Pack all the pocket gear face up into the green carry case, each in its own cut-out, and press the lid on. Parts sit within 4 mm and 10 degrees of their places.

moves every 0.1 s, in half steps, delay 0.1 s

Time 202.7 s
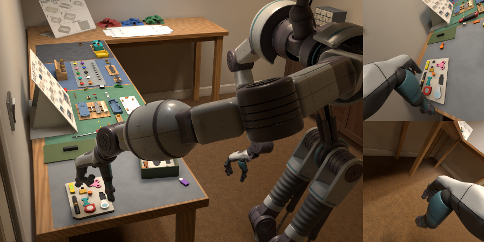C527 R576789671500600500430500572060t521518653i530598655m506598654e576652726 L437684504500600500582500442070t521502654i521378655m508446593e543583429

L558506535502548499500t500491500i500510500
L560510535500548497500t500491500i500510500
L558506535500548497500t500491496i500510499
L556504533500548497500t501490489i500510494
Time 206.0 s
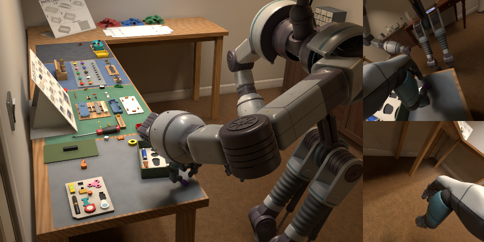C527 R576789671500600500430500572060t521518653i530598655m506598654e576652726 L505701539500600500422500437014t524466633i526418635m508445593e535608438

L500522500
L501512502
hold
L500504500
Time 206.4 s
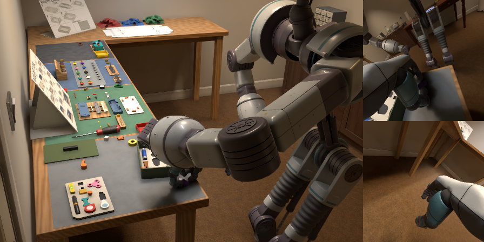C527 R576789671500600500430500572060t521518653i530598655m506598654e576651726 L505704539500600500422500437013t524466633i526419634m508445593e535609438

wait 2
L499500498i499498502
L499498498t500499500i500500502
Lt500495500i500504501
Li501505500
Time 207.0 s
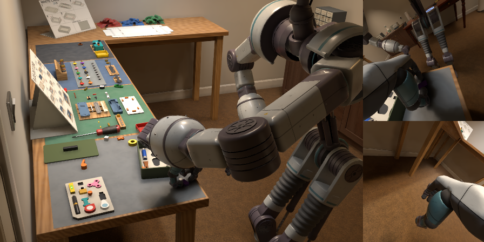C527 R576789671500600500430500572060t521518653i530598655m506598654e576652726 L505704539500600500422500437013t524465633i526418636m508445593e535609438

Li501505500
Lt500498500i501505500
Li500505500
Lt500502500i500502500
